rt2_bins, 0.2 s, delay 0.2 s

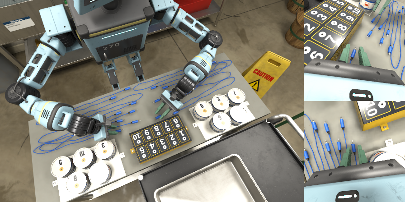R 525 -182 51, 5 49 -87, 100 -10 0, 21. L 531 57 46, 27 -77 -57, -95 -32 0, 27. Base. Camera 825 -92 876, -41 15 -90, 37 93 -1

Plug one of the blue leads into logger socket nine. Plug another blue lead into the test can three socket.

0 125 133 115 128 128 126 207 125 128 117 128 128 126 192 128 128 128
